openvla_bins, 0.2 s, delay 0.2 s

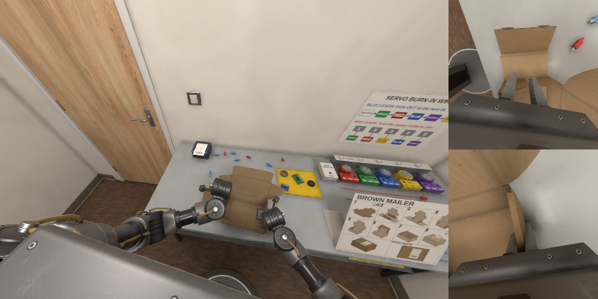R 217 347 792, 11 34 93, 97 18 -18, 8. L -32 275 759, -10 58 81, 52 -66 54, 26. Base. Camera 1640, 0 -70 -71

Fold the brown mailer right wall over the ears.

128 128 128 128 128 128 0 109 120 139 146 147 169 38 128 128 128
